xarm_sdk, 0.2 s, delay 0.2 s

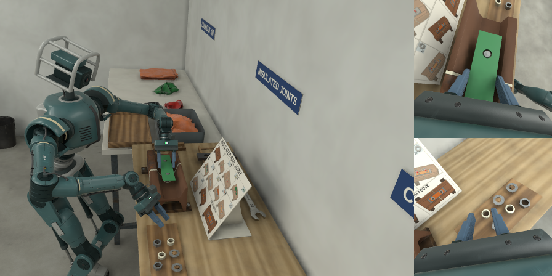R 584 -306 112, 72 -9 -69, -14 -99 -1, 36. L 480 51 137, 23 -53 -82, -91 -41 1, 57. Base. Camera 890 -1324 1018, -15 88 -45, 97 21 9
right.set_servo_cartesian([583.5, -306.1, 111.8, -179.5, -46.2, -8.2])
right.set_gripper_position(280)
left.set_servo_cartesian([479.5, 51.3, 137.1, 179.1, -35.3, -65.5])
left.set_gripper_position(441)
base.move(0.0, 0.0, 0.0)

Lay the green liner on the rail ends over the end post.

right.set_servo_cartesian([583.2, -306.1, 112.1, -179.5, -46.2, -8.2])
left.set_servo_cartesian([479.2, 51.7, 123.0, 179.4, -35.4, -65.7])
left.set_gripper_position(349)
base.move(0.1, 0.1, 0.0)
